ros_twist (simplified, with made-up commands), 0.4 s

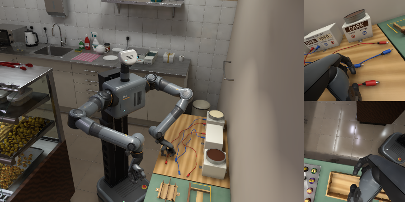R 605 -344 251, 81 -10 -58, -59 -20 -78, 13, tips 17 26 108, 26 67 109, 6 44 75, -13 40 67. L 414 95 30, 18 -18 -97, -57 -82 4, 13, tips 17 -26 107, 26 -66 109, 6 -44 75, -13 -40 67. Base. Camera 1265 -940 1254, -62 61 -49, 69 72 3

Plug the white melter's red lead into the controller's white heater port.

right_twist: {linear: {x: 0.000, y: 0.000, z: 0.000}, angular: {x: 0.00, y: 0.00, z: 0.00}}
right_gripper: {position: 0.013}
right_thumb: {thumb_x: 0.000, thumb_y: 0.000, thumb_z: 0.000}
right_index: {index_x: 0.000, index_y: 0.000, index_z: 0.000}
right_middle: {middle_x: 0.000, middle_y: 0.000, middle_z: 0.000}
right_ring: {ring_x: 0.000, ring_y: 0.000, ring_z: 0.000}
left_twist: {linear: {x: 0.004, y: -0.009, z: -0.017}, angular: {x: 0.00, y: 0.00, z: -0.02}}
left_gripper: {position: 0.013}
left_thumb: {thumb_x: 0.000, thumb_y: 0.000, thumb_z: 0.000}
left_index: {index_x: 0.000, index_y: 0.000, index_z: 0.000}
left_middle: {middle_x: 0.000, middle_y: 0.000, middle_z: 0.000}
left_ring: {ring_x: 0.000, ring_y: 0.000, ring_z: 0.000}
cmd_vel: {linear: {x: 0.000, y: 0.000}, angular: {z: 0.000}}
